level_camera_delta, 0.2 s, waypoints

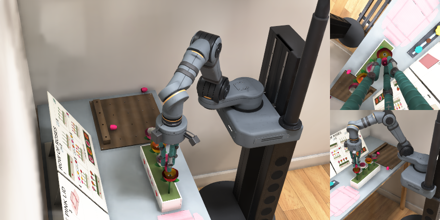R 63 1138 1103, 0 100 1, 17 1 -99, 22. Base. Camera 1332, 3 63 77, 100 -5 0

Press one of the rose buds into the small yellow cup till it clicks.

R500500500500500500495 B500500500
